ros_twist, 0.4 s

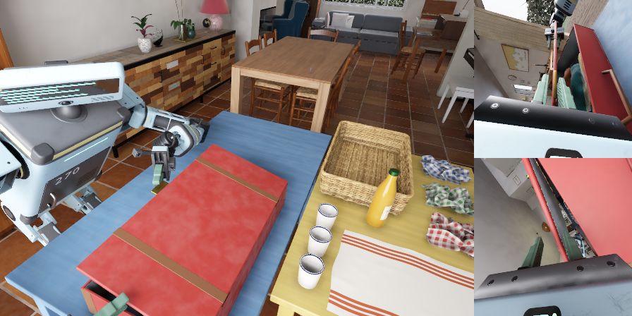R 624 -323 153, 22 98 0, -38 9 -92, 40. L 465 -3 186, 50 -86 -10, -5 8 -100, 19. Base. Camera 967 -540 740, -35 77 -54, 90 44 4

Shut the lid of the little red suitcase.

right_twist: {linear: {x: -0.051, y: -0.114, z: 0.019}, angular: {x: 0.00, y: 0.00, z: 0.00}}
right_gripper: {position: 0.040}
left_twist: {linear: {x: -0.005, y: 0.001, z: -0.016}, angular: {x: 0.03, y: 0.02, z: -0.02}}
left_gripper: {position: 0.018}
cmd_vel: {linear: {x: 0.000, y: 0.000}, angular: {z: 0.000}}
